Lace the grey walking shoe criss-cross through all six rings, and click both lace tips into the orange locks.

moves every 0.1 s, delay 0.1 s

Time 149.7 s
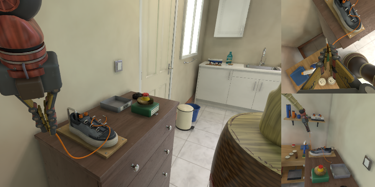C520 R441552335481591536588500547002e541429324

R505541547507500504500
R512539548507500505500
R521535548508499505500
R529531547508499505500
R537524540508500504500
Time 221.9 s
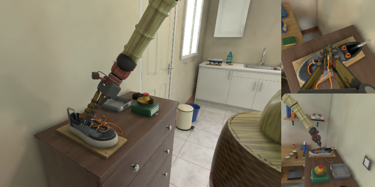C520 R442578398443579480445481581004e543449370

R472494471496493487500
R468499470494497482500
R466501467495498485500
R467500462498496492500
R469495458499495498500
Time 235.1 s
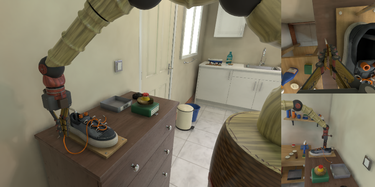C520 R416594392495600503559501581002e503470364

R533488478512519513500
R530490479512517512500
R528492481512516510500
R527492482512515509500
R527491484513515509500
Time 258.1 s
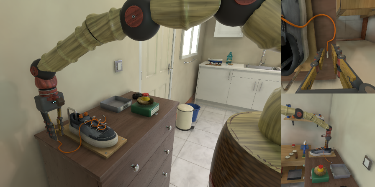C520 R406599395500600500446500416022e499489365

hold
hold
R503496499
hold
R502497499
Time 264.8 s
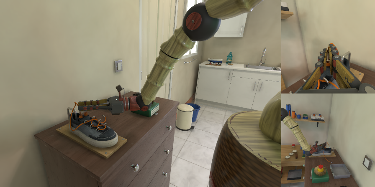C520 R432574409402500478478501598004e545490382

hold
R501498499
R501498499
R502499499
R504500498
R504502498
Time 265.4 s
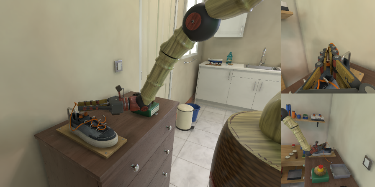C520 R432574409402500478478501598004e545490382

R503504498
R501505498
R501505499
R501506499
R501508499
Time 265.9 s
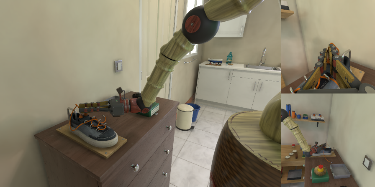C520 R433577409402499478478500598004e545492383

R501508499
hold
R502507499
hold
hold
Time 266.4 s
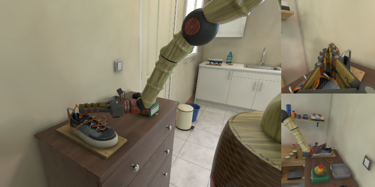C520 R433577409402498478478500598005e544493383

R502504499
R502502499
R502499499
R502497499501500499510
R502497499501500499506
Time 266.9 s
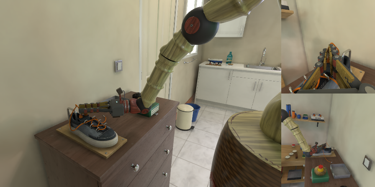C520 R433577409402499478478501598004e544492383

hold
R502497499
hold
hold
R501498498500500499500
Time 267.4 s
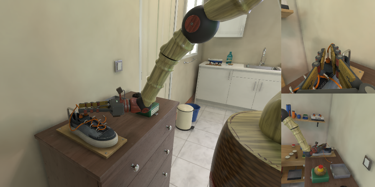C520 R433577409402500478478500598016e545491383

R499496498501499493500
R498494498503498487500
R498490498505497483500
R499492497505497482500
R497492498504497482500
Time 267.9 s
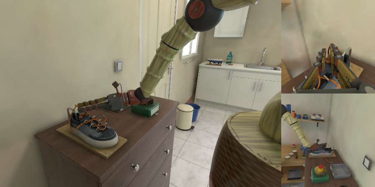C520 R432575409405518476476500597012e546482381

R497495498504498483500
R498496500503499489500
Re492487503
Re493494505
R501497499500500500488
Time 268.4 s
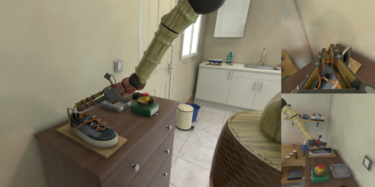C520 R431574409410537476474500597012e546471379

hold
hold
hold
hold
hold
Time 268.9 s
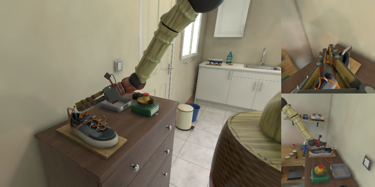C520 R431574409410537476474500597006e545469379

hold
hold
hold
hold
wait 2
R503498497
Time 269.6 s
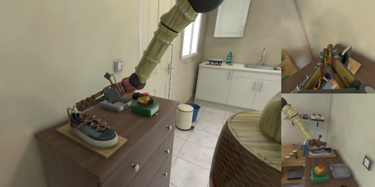C520 R431574409410537476474500597002e545469379

R503497496
hold
hold
R501498498500499500500
hold
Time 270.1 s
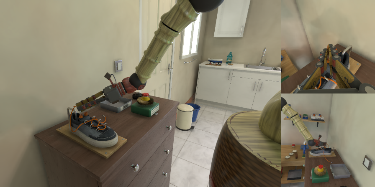C520 R432574409410537476474500597003e546469379

hold
R502500498
R502502498
R502505498
R502507498
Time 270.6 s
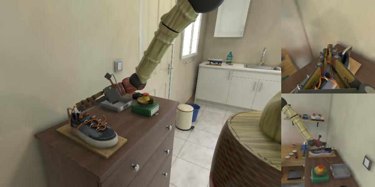C520 R432574409410537475473500596002e545469379

R503508498
R503509497
R503509497
hold
hold
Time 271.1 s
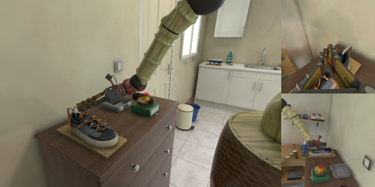C520 R432574409410536475473499596002e545471380

R502508497
R502505497
R501502496
R501498496
R501495496
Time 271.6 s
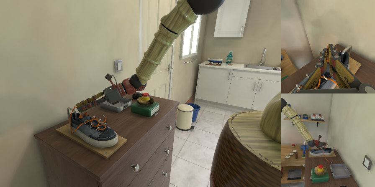C520 R431574409410536475473500596002e545471380

hold
hold
hold
hold
hold
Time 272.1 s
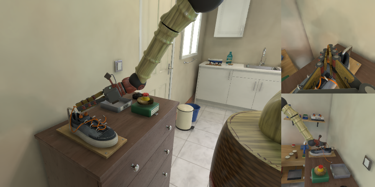C520 R431574409411537475474500596002e545469379

hold
R502496498
R502495498
hold
hold
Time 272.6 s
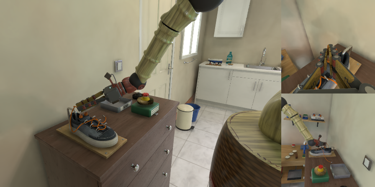C520 R432574409411538475474500596003e546469379

R501498498
R501501498
R501503498
R501506498
R502508498
R502509498
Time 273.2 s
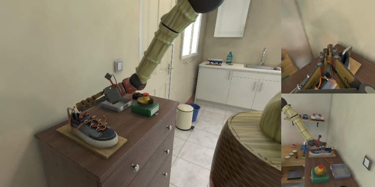C520 R432574409410537475473500596002e545470379

R503511498
R503512497
R503513497
hold
hold
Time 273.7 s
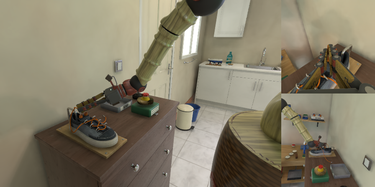C520 R432575409410536475473499596002e544472380

hold
R503511496
R504512496
hold
hold
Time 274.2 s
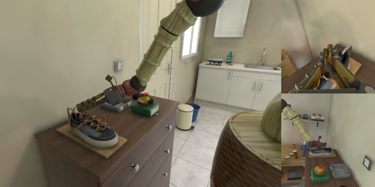C520 R431575409410535475473499596002e544472381

hold
R504507496
R503502496
R502497496
R502493496
hold
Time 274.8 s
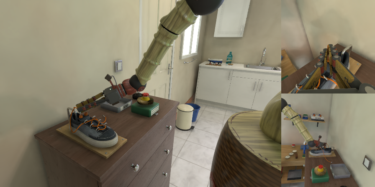C520 R431575409410537475474500596002e545471380

R502495497
hold
hold
R502497498500500500513
R502498498
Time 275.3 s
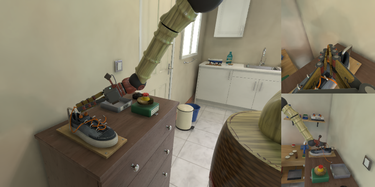C520 R432574409411538476474500596003e545469379

hold
hold
R506495500
R511490502
R517483503
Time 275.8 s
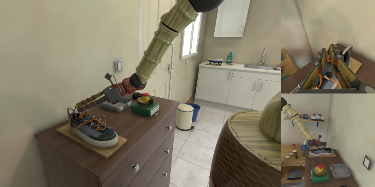C520 R432574408411538476474500596016e546469379

R519478505500500499506
R519479511502499491500
R517483518504499482500
R513488525507499474500
R510495527508499469500
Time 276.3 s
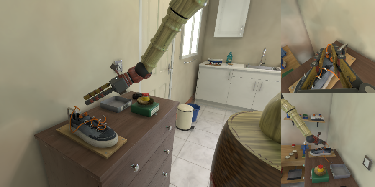C520 R440566412414544476473500596022e551458378

R507497528509500467500
R506499527509500468500
R506498527509500469500
R506500526511492471500
R505501525512481472500
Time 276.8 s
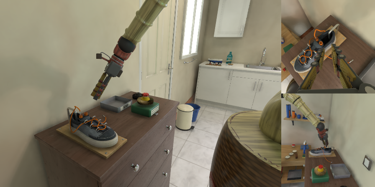C520 R445565427452586485473502596022e542444381

R505505523513471474500
R503507521514467477500
R502510518513463484500
R502512516510461490500
R504515516506459495500
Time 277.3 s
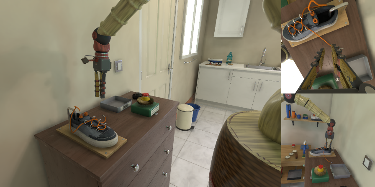C520 R446569439495600495432500574022e526453386

R504517516503458499500
R502520516501457500500
R501521514500457501500
R500522512500457501500
R500522510500457501500
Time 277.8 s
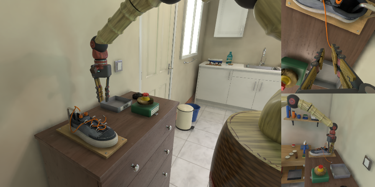C520 R447578448500600499400500509022e522463390

R501523507500457501500
R501523506500457501500
R502526504501463501500
R501530503501473501500
R501525501500484500500
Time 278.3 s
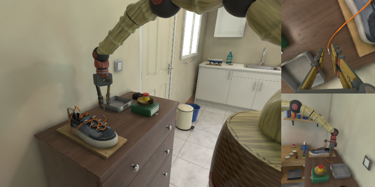C520 R446591452500600499419500441022e520472395

R501512499
R501500499
hold
hold
hold
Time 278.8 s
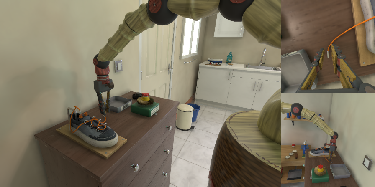C520 R447598453500600499429500430022e518476396

hold
hold
R500498499
hold
hold
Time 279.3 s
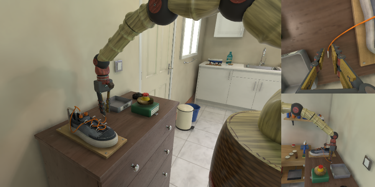C520 R446598453500600499429500430022e518477396

R501499500501500500507
R499509503
R497517505500501500500
R498516503
R499506501
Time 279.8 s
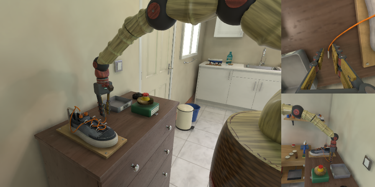C520 R445603455501600499428500431028e517481397

R501502499
R503504497
R502508498
R501508499
R501506499
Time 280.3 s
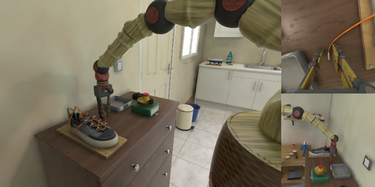C520 R445606455500600499428500431029e516484398

hold
R501504499500500500500
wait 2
R501505498
R502505497500500500490
R502505497500500500490
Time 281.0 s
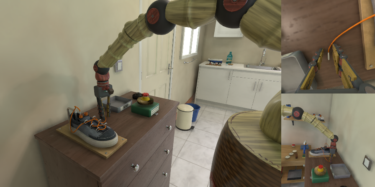C520 R445606455500600500428500431029e516485398

R502505497500500500490
hold
hold
R502505497499500499490
R503505497499500499480
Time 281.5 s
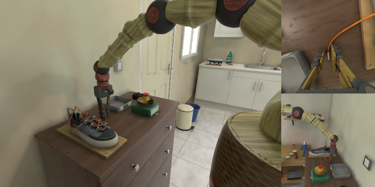C520 R445607455499600501428500431019e516484398

hold
hold
hold
hold
hold
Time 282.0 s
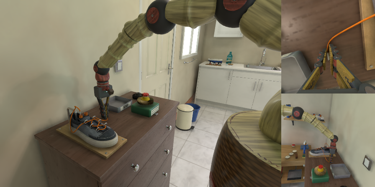C520 R445607455499600500428500430005e516484398

R503503498
hold
hold
hold
R506491494500509499500
R508479490500519499500
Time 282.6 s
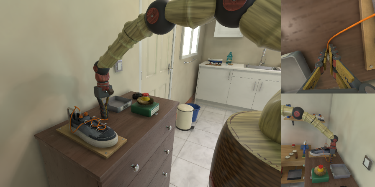C520 R445607455499600500428500430004e516484398

R505470488500529500500
R502469488500535500500
R500473488500539499500
R498475490500539499500
R496476491500539500500
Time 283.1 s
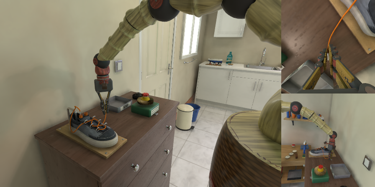C520 R447597450500600500406500467004e519473394

R496476490499539500500
R496474490494538502500
R497475491488537504500
R498476492484535508500
R497477493483534511500
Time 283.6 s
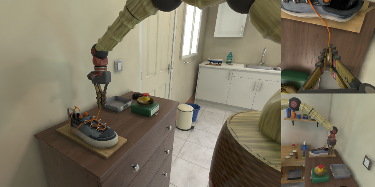C520 R445586446498600495406499533004e521466393

R498478492483533513500
R499479491484533515500
R499481489486533517500
R500481488488532519500
R502481486490530522500
